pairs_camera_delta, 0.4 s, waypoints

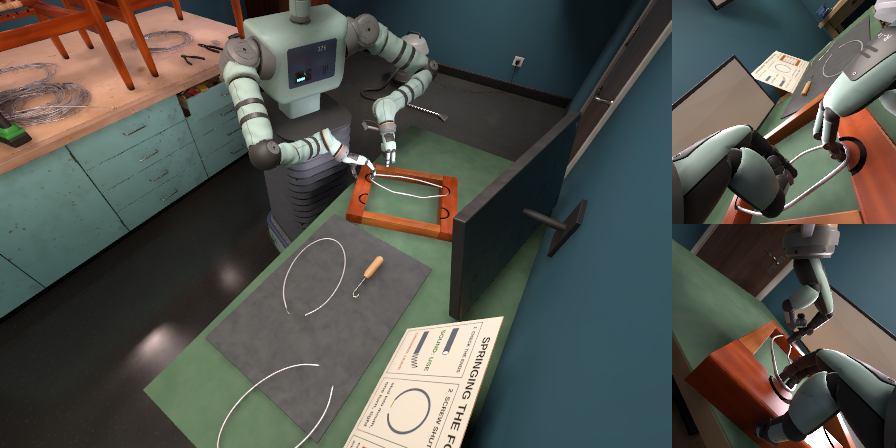R 110 -183 1210, 33 70 64, 90 -2 -44, 49, tips 13 7 104, 18 68 105, 3 69 105. L 192 -219 1182, 4 82 56, -21 -54 81, 0, tips 18 -37 67, 15 -40 105, 5 -37 62. Base. Camera 834, 1 -65 -76

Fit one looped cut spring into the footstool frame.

R: position x=+18 y=+4 z=-2 rotation rx=-0.1 ry=+0.1 rz=-0.1 grip=-17 thumb thumb_x=+1 thumb_y=+20 thumb_z=-2 index index_x=-1 index_y=-12 index_z=-1 middle middle_x=+0 middle_y=-6 middle_z=-1 | L: position x=+6 y=+0 z=-4 rotation rx=-0.1 ry=+0.0 rz=+0.0 thumb thumb_x=+0 thumb_y=+0 thumb_z=+0 index index_x=+0 index_y=-1 index_z=+0 middle middle_x=+0 middle_y=+0 middle_z=+0 | base forward=+0 left=+0 turn_left=+0.0
